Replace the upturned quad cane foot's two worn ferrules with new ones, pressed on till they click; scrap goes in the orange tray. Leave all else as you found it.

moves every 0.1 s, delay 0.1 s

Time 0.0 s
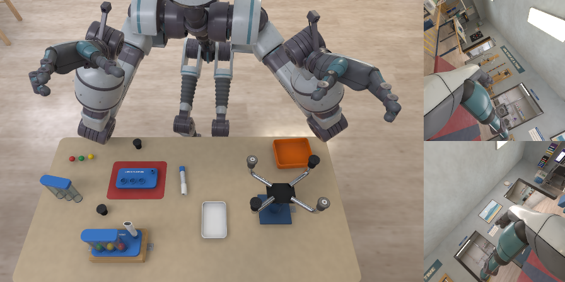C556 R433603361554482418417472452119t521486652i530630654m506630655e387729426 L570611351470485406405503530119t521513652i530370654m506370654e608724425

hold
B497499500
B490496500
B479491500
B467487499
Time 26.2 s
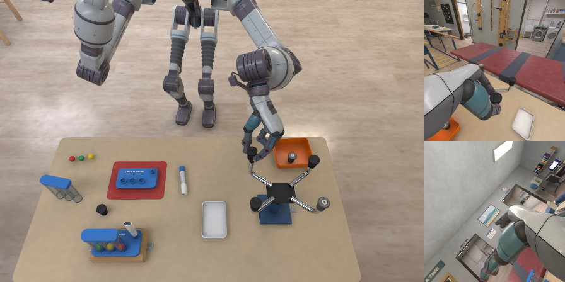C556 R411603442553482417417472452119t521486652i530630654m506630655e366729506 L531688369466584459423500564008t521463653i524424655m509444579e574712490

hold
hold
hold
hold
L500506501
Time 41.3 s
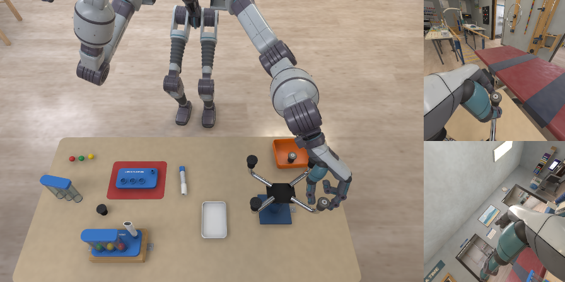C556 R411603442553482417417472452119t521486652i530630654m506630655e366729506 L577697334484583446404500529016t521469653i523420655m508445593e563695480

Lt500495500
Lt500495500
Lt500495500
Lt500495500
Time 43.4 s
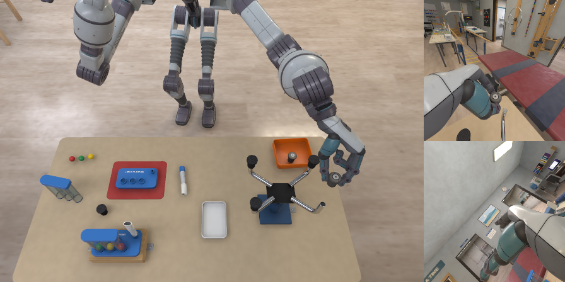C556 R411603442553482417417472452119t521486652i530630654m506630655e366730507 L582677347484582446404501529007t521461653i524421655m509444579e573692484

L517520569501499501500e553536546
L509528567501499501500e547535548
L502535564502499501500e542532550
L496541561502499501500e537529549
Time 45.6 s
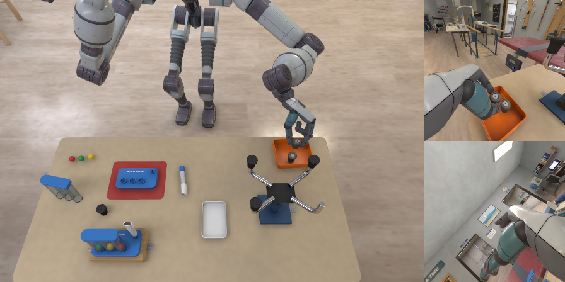C556 R411603442553482417417472452119t521486652i530630654m506630655e366729507 L578733410487583445403500523007t522460653i524421655m509444578e612730540

L500523501e501505507
L500522500t505476492e501504506
L500518500
L500513500
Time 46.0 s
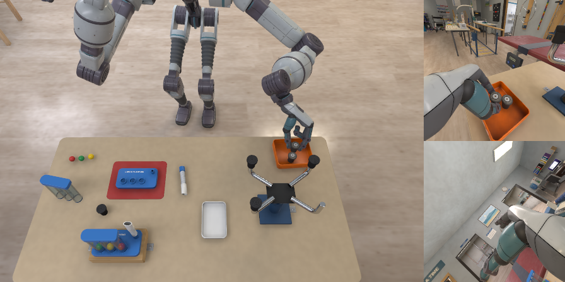C556 R411603442553482417417472452119t521486652i530630654m506630655e366730507 L578740410487583445403500523007t522461653i524421655m509444578e612731542

L500507500
hold
hold
hold
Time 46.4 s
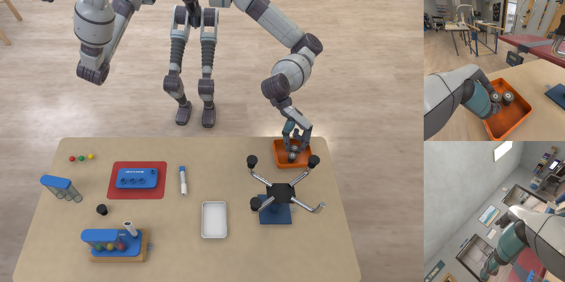C556 R411603442553482417417472452119t521486652i530630654m506630655e366729507 L578744410487583445403500523007t523461653i524421655m509444578e612733543

L499499500500501500500t502487497i502513497
Lt499500500i500501500
L500499500t500501500i500499500
L501499500500501500500
Lt501500499i500500499
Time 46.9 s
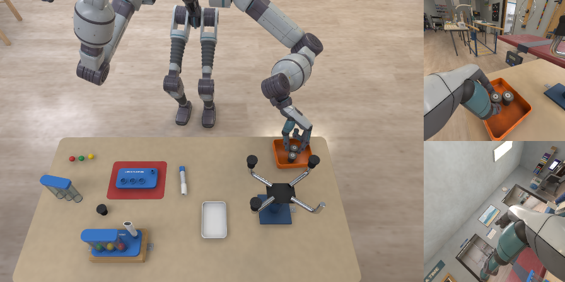C556 R411603442553482417417472452119t521486652i530630654m506630655e366729507 L578744410487583445403500524011t522463653i524419655m509444578e612733544

L500499500t501500500i500499500
L500495500t500505500i499496500m500500501
L500489500t499510500i498491500m500501507
L500485500t499512500i498490500m500502509
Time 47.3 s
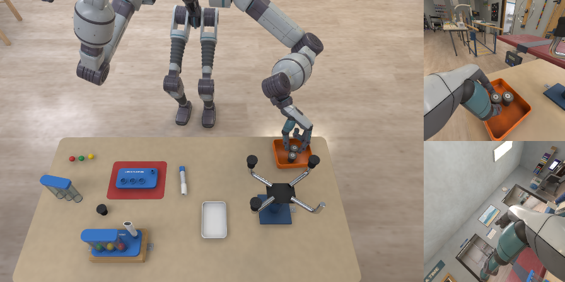C556 R411603442553482417417472452119t521486652i530630654m506630655e366729507 L578742410486583445403500525015t522466653i523416655m509445579e612732544

L500483500t499511500i499490500m500502509
L500478500t500510500i500491500m500500507
L498471499m500499505e501489489
L488468495
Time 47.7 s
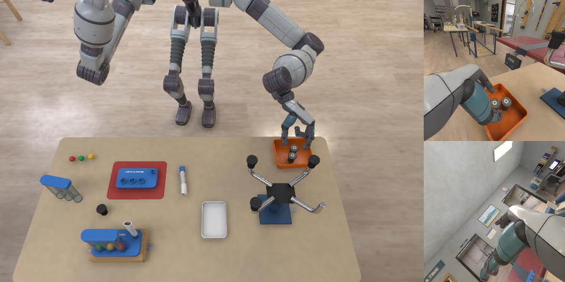C556 R411603442553482417417472452119t521486652i530630654m506630655e366729507 L578735410486583445403500524034t521480653i522403655m509446591e612731542

L476467489500501500500
L458472482501503500500m500500501
L446476477501504500500e465504453
L437481475501506500500e461504452
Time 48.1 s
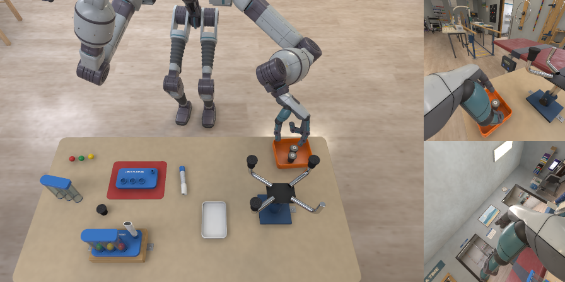C556 R411603442553482417416472452119t521486652i530630654m506630655e366729506 L563721404484583446404500527038t522482653i522402655m509446593e603730526

L435484476500508500500e461502456
L435489478500510499500e461502461
L435491478500511500500e462501465
L435492479500511500500e462500467
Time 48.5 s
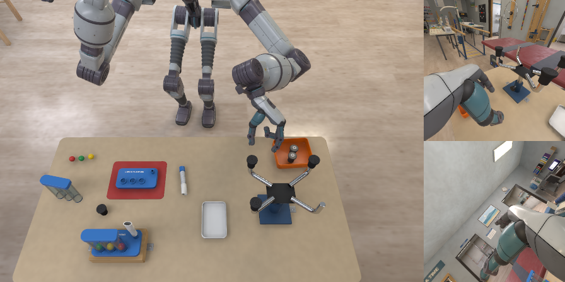C556 R411603442553482417417472452119t521486652i530630654m506630655e366729506 L541716396480584449407500537038t522482653i522402655m509446593e591730513

L435493479500512500500e462499470
L434495480500512500500e461498472
L434497480500512500500e461497474
L434499480501512500500e460496475
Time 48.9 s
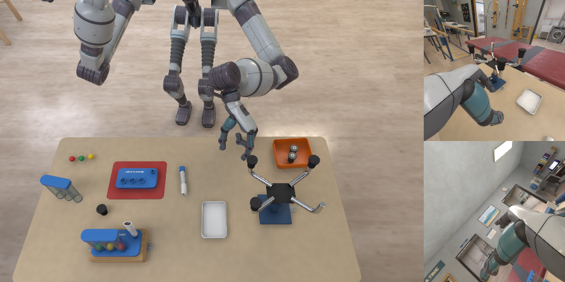C556 R411603442553482417417472452119t521486652i530630654m506630655e366729506 L514714388472584454414500552038t522482653i522402655m509446593e576730500

L434499480500512500500e459495476
L434500481500512500500e459495478
L434502481500512500500e459495480
L434503480500512500500e458494482
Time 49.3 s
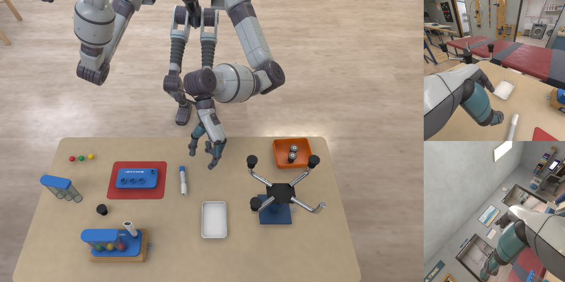C556 R411603442553482417417472452119t521486652i530630654m506630655e366730507 L487714380466585460424500565038t522482653i522402655m509446593e559727490

L434504480500512500500e457493484
L434506480500512500500e456492485
L434508480500511500500e455492487
L434510480500509500500e453491488
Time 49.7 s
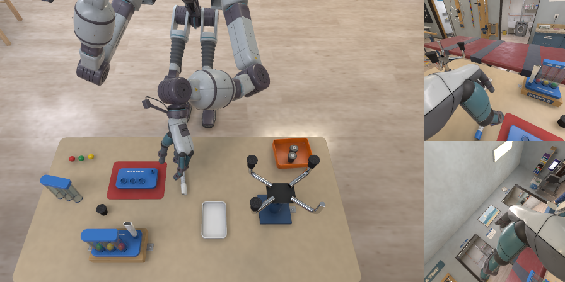C556 R411603442553482417416472452119t521486652i530630654m506630655e366729507 L460715372461586467436500577038t522482653i522402655m509446593e541724482

L434511480499507501500e450490490
L435514480499505501500e448489492
L437516479499504501500e447488494
L444518481e449488497
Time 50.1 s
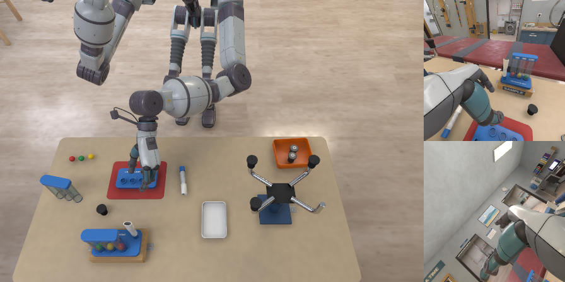C556 R411603442553482417416472452119t521486652i530630654m506630655e366729506 L433720364458586471444500583038t522482653i522402655m509446593e521719477

L452519482e453489499
L463519486e461491501
L472519489e470494502
L483515492
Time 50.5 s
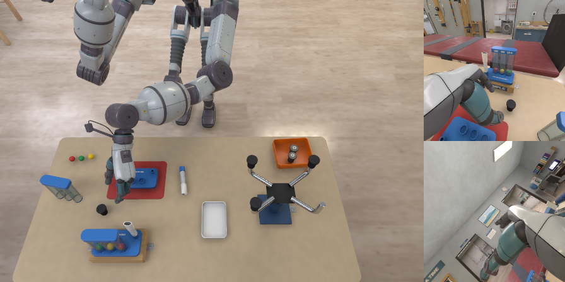C556 R411603442553482417416472452119t521486652i530630654m506630655e366730507 L415727358457586472445500584038t522482653i522402655m509446593e501714477

L491513495
L498508497
hold
hold
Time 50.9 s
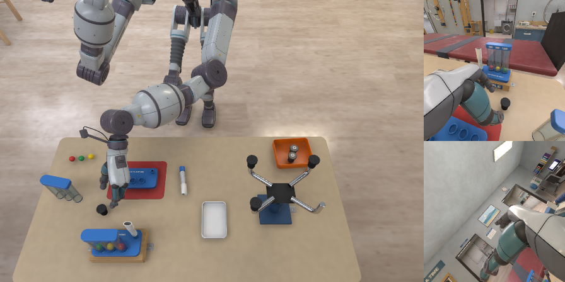C556 R411603442553482417417472452119t521486652i530630654m506630655e366729507 L411731356457586471445500583038t522482653i522402655m509446593e496713477

hold
hold
L498506497t500497500i500503499
L495511493t500495500i500505500
L492516491i500505500
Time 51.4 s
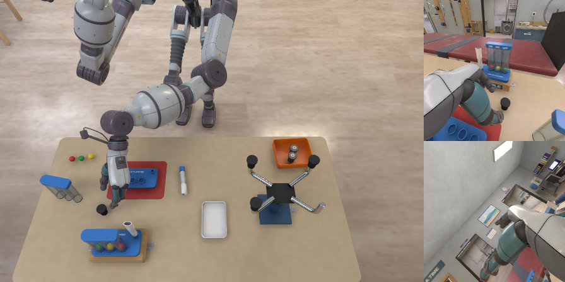C556 R411603442553482417417472452119t521486652i530630654m506630655e366729507 L411732355457586471445500583036t522481653i522404654m509446593e495713477

L491518490t500496500i500504500e487492499
L491520490t499497500i500505500e489488498
L491519491t500497500i500505500e490486498
L492516493t500497500i500505500e490487499
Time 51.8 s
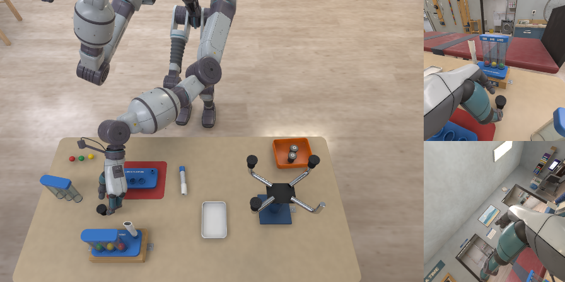C556 R411603442553482417417472452119t521486652i530630654m506630655e366730507 L407740351457586472445500583028t521476653i522409655m509446593e490710477

L494514494t500496500i500505500e491488499
L495510496t500496500i501505500e493490499
L497507498t500496500i501505500e495494499
Lt500496500i501505500
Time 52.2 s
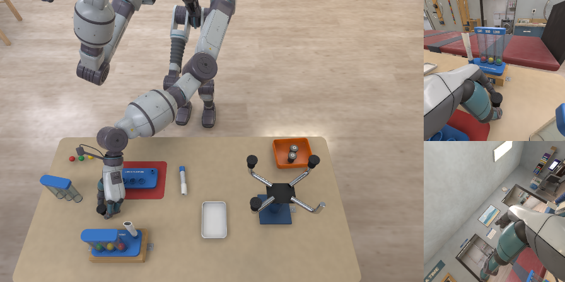C556 R411603442553482417417472452119t521486652i530630654m506630655e366729507 L404745349457586471445500583021t521472653i523415655m509446593e486705477

Lt500496500i500505500
L500500500t500496500i500505500
Lt500496500i500505500
Lt500496500i501505500
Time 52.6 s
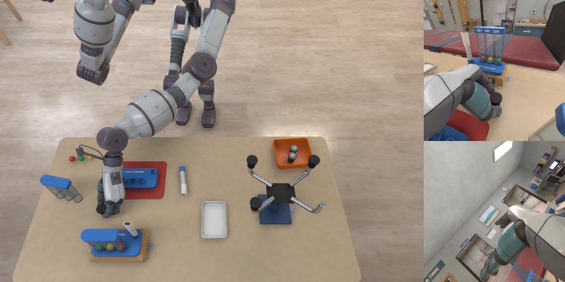C556 R411603442553482417417472452119t521486652i530630654m506630655e366729507 L404745349457585471445500583013t522467653i523421655m509446593e486704477

Lt499499500i500502500
Lt500497499i500503499m500500499
Lt501494498i501506498m500500497
Lt501491498i501509497m500501496
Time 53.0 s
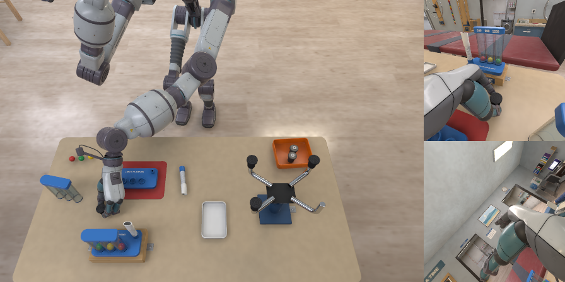C556 R411603442553482417417472452119t521486652i530630654m506630655e366729507 L404745349457585471445500583011t521466653i524424655m509446592e486704477

Lm500500496
Lt501491498i501508498m500500496
Lm500500496
Lm500500496
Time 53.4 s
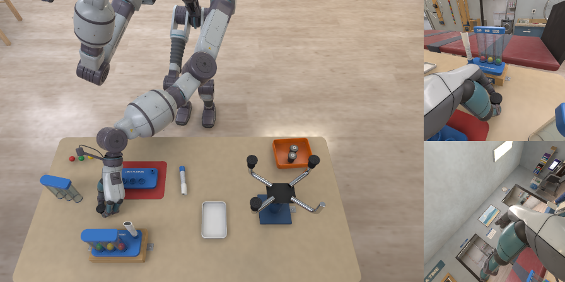C556 R411603442553482417417472452119t521486652i530630654m506630655e366729507 L404745349457585471445500583008t522464653i524425654m509446586e486704477

L500494500
L500484500m500500496e505487495
L506472501e514486493
L518464502m500500496e527491491
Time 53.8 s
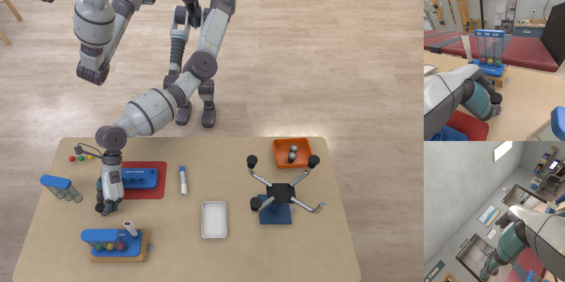C556 R411603442553482417417472452119t521486652i530630654m506630655e366729507 L404742349457586471445500583008t522464653i524425655m509446582e486703476

L534462505500499500500
L550462506500498500500m500499498
L560465507501496500500
L565467508501495500500e561499496
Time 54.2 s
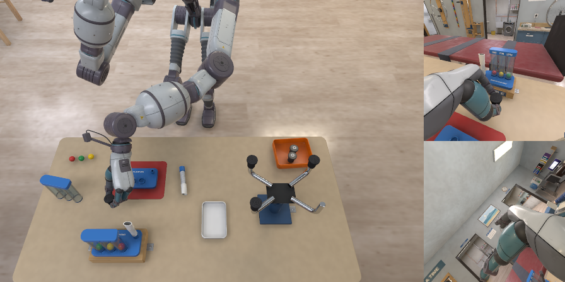C556 R411603442553482417417472452119t521486652i530630654m506630655e366730507 L422725351458585469442501581009t522464653i524425655m509445579e508701472

L566470508501493500500e557496498
L567471506501492500500e553495500
L567473505501491500500e548495502
L568474504501490500500e545494504
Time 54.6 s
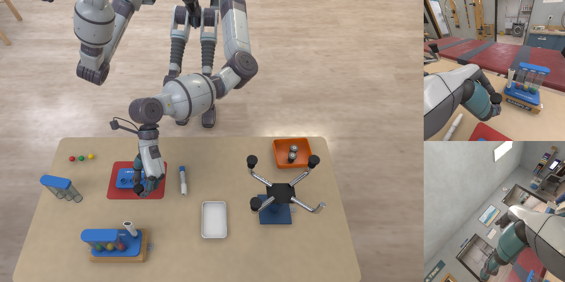C556 R411603442553482417417472452119t521486652i530630654m506630655e366730507 L445714354461585466435501576009t522464653i524425655m509445579e525701472

L569474503501489500500e542492505
L569475501501489500500e539491506
L569476500501490500500e537491507
L569477499501490500500e535490507
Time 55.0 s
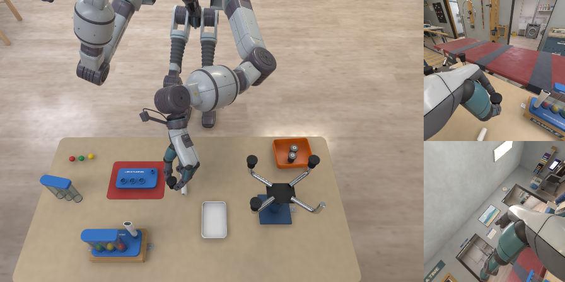C556 R411603442553482417417472452119t521486652i530630654m506630655e366729507 L476703355467585460423500564009t522464653i524425655m509445579e546697475

L569477497500490500500e534489508
L569479496500489499500e530489508
L569479494500489499500e527487508
L569480493501490499500e524487507
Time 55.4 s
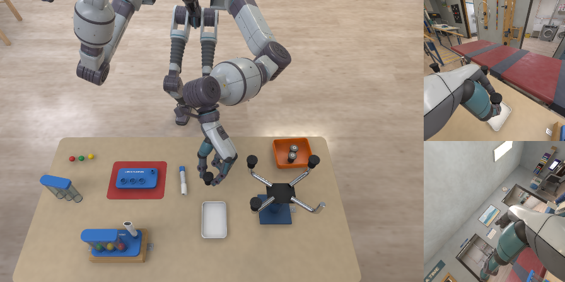C556 R411603442553482417417472452119t521486652i530630654m506630655e366729507 L504694353473585456415500553009t522464653i524425655m509445579e559693478

L569482491500490500500e522486506
L569484489500490500500
L569484487500489500500
L569486485500490499500e511485504
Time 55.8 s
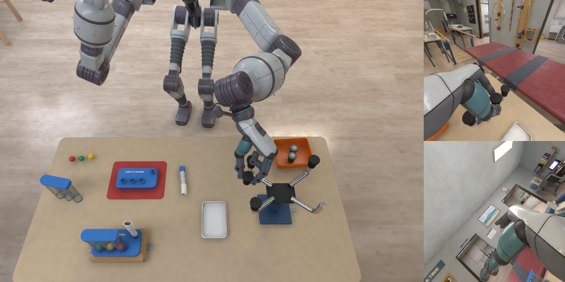C556 R411603442553482417417472452119t521486652i530630654m506630655e366729507 L528688350478586453409500542009t522464653i524425655m509445579e565689480

L569489483500492499500e510483503
L569491481499493499500e507484502
L564495480499495500500e502487500
L558498479499496500500e497486498
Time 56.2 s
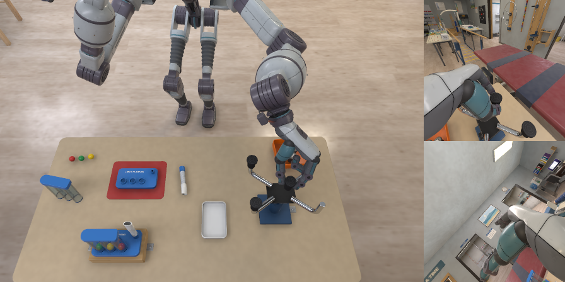C556 R411603442553482417417472452119t521486652i530630654m506630655e366730507 L556684343483586451405500532009t522464653i524425655m509445579e569683481

L549504481
L538507483
L526510488
L514511492
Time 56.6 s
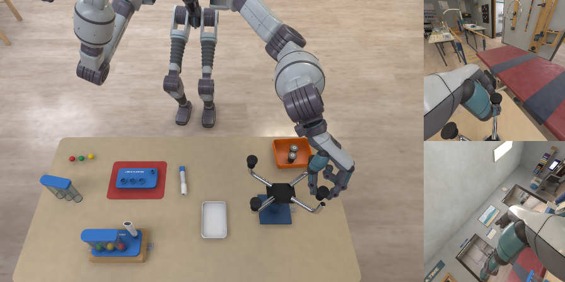C556 R411603442553482417417472452119t521486652i530630654m506630655e366729507 L576686335484586451405499530009t522464653i524425655m509445579e566677480

L506509496499499499500
hold
hold
hold
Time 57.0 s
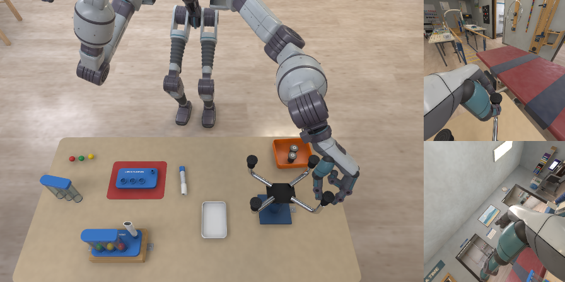C556 R411603442553482417417472452119t521486652i530630654m506630655e366729507 L578689334485586451404500529009t522464653i524425655m509445579e566678480

hold
hold
L500505499
L500509499
L500511499
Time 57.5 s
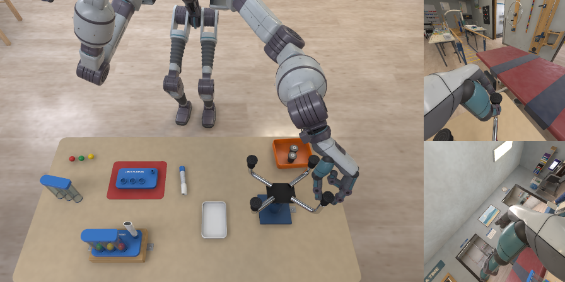C556 R411603442553482417417472452119t521486652i530630654m506630655e366729507 L578690334485586450404500529009t522464653i524425655m509445579e566678480

L500509500
L500509500
L500509500
L501511500
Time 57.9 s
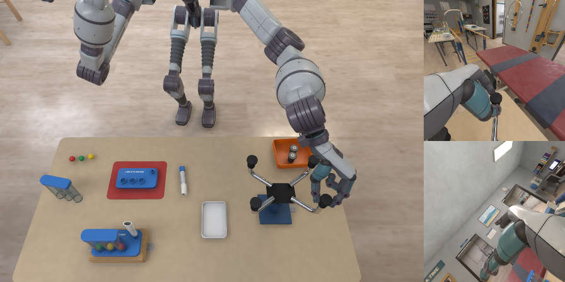C556 R411603442553482417417472452119t521486652i530630654m506630655e366729507 L578693334485585450404500529009t522465653i524424655m509445579e566681480

L501511500
L500508500
hold
hold
